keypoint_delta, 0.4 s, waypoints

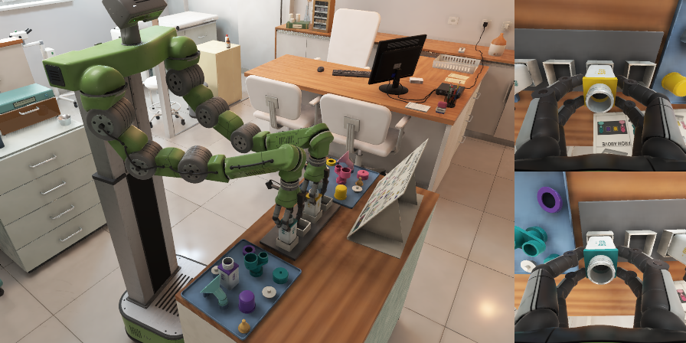R 98 834 963, 1 100 -1, 58 0 81, 41, tips 18 -27 146, 18 30 146, -18 29 146, -18 -28 146. L 204 835 1109, 0 100 1, 59 0 81, 41, tips 18 28 146, 18 -29 146, -18 -29 146, -18 28 146. Base. Camera 952, 0 55 84, 100 1 0

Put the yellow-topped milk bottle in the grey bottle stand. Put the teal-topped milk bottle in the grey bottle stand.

R499524500510500511493500487t500534484i500451474m500451473r500546474 L499524500493500489510500512t500466484i500548474m500548475r500454476 B500500500
